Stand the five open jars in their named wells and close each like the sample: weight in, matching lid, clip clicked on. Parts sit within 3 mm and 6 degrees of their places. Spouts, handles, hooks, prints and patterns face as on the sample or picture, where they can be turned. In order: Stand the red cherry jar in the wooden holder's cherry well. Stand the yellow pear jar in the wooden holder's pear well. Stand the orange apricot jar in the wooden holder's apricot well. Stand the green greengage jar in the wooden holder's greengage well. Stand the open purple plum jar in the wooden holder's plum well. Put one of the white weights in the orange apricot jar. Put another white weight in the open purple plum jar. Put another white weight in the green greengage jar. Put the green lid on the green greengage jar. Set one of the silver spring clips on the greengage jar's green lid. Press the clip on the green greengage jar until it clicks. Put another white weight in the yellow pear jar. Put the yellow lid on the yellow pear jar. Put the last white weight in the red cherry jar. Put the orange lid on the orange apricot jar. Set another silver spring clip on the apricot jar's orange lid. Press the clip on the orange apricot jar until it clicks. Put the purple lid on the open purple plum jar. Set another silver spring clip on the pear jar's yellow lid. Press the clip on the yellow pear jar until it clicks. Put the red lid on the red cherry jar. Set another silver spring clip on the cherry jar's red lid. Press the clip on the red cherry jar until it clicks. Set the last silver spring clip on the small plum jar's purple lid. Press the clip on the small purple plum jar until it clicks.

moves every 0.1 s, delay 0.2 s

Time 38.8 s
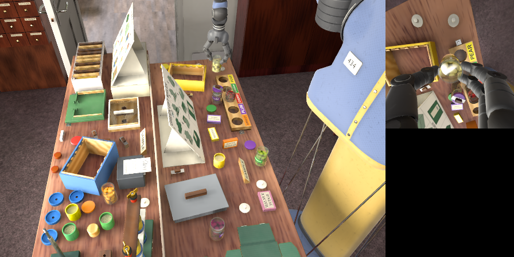C546 R537753624500600501596500471043t500466676i515534678m485530677e625613630

R510515491
R504508495
R501505497
hold
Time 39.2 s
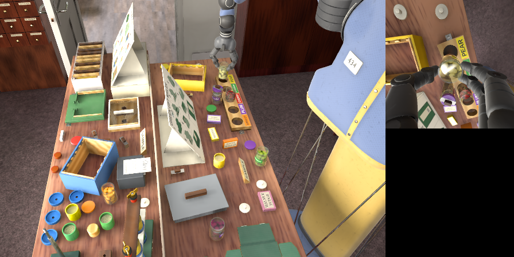C546 R542759619500600500596500471043t500466676i515534678m485530677e627613630

R499500499
hold
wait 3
R500501504501500500500
R501505509
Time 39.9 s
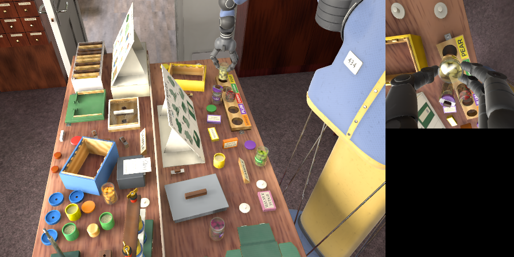C546 R542759619500600500596500471043t500466676i515534678m485530677e626613630

R501514511502501499500e514504499
R501523510e508508500
R500526505502500499500e506507500
R500523501502500499500e507506500
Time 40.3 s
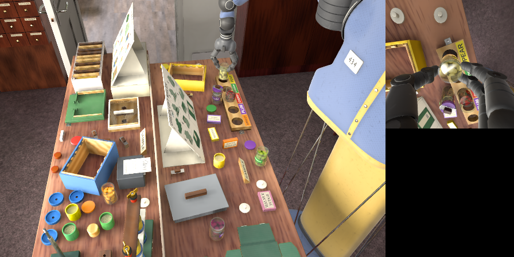C546 R543765624501600502595500470043t500466676i515534678m485530677e624615630

R499515498502500499500e509503500
R499509498
R499504499501500499500
hold
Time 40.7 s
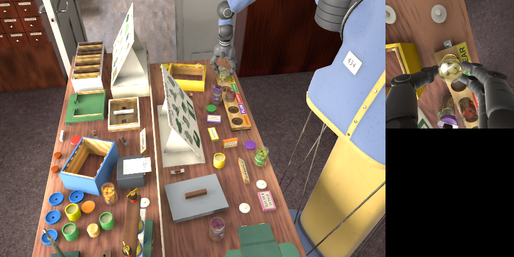C546 R543772624502600504595499470043t500466676i515534678m485530677e620617631

hold
R499500499
hold
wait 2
R499499498
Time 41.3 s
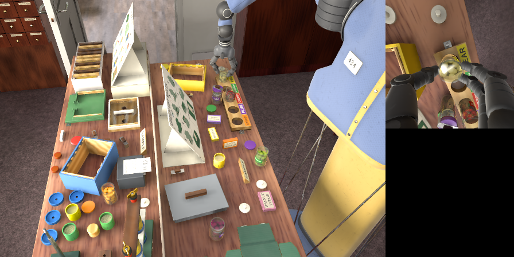C546 R543772625503600504595498470043t500466676i515534678m485530677e619617631

hold
hold
R500500499
Rt500525492m500483495
Rt500512497i500489497m500492498
